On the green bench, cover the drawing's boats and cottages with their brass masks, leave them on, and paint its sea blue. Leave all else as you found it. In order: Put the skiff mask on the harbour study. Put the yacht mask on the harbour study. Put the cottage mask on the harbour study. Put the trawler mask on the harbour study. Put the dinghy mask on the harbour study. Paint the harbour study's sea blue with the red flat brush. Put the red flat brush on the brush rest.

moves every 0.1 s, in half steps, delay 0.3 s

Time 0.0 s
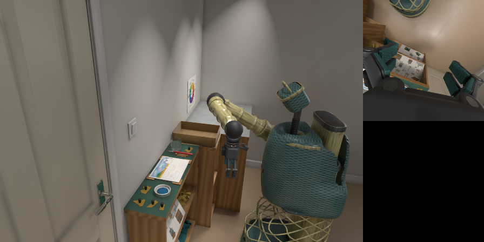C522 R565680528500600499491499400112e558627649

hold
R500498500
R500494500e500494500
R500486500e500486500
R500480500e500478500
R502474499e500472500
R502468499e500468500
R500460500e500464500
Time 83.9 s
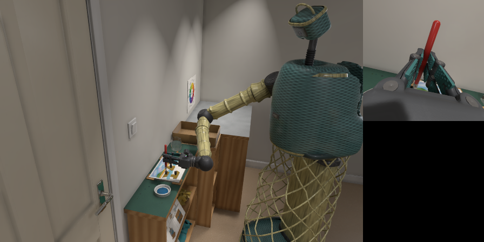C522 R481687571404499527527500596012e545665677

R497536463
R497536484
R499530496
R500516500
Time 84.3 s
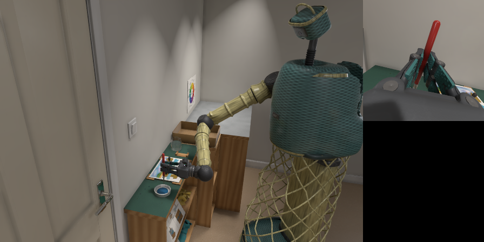C522 R479692555404499527527500596012e544669658

hold
hold
R501500502
hold
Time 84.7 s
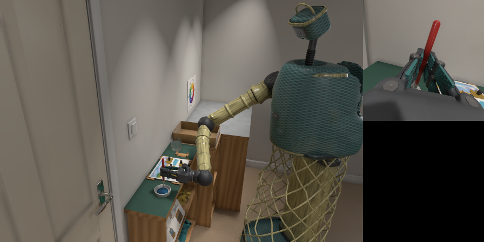C522 R479697553404500527527500596012e545671655

hold
R500506500
R499514496
R497510482
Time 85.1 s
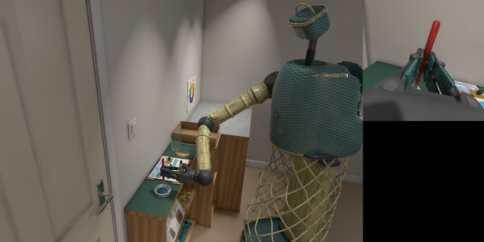C522 R479697554404500527527500596012e545671656

R493508469
R490508459
R489508464
R499508490
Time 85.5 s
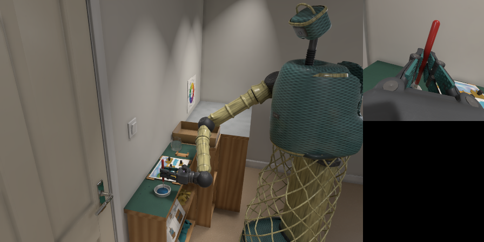C522 R478698552404499527527499596012e545671654

R508508521
R513508536
R511508536
R501508510
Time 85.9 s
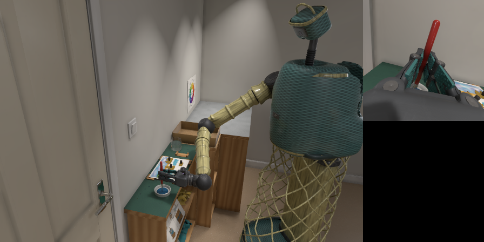C522 R477698547404499527527500596012e545671648

R492508479
R491506463
R492506465e505510467
R499506490
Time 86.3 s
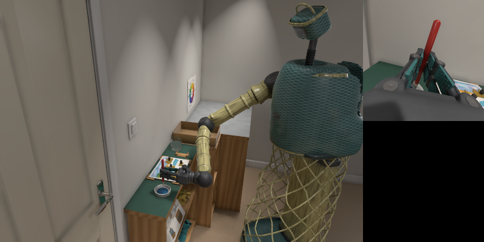C522 R478698552404499527527500596012e545671654

R506506521
R511506536
R511504538
R507496523
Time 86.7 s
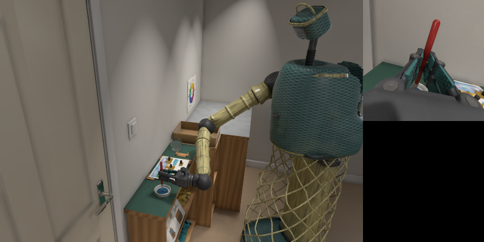C522 R477698548404499527527500596012e545672648

R502488508
R500486500
hold
hold
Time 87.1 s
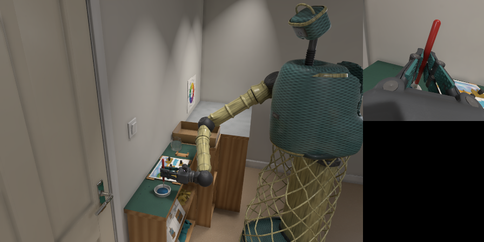C522 R479698554404500526526500596012e545671655

hold
R503488503499500504500
R505474509496500507500
R499460523496500501500
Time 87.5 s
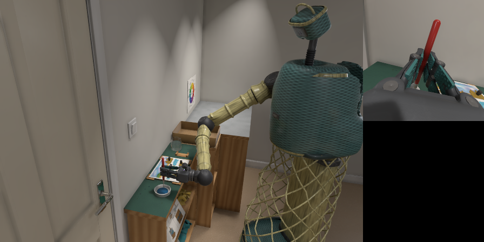C522 R479697554404500527527500596012e545671656

R491458540
R492470563
R493486583501500504500e509486579
R487490598501500502500e515484592
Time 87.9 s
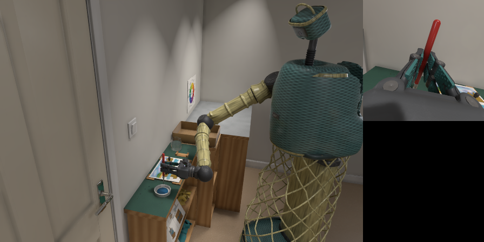C522 R478690557404499527527502596012e544669659

R483494599499500498500
R487502583
R495512560501502504500
R498532534501502502500
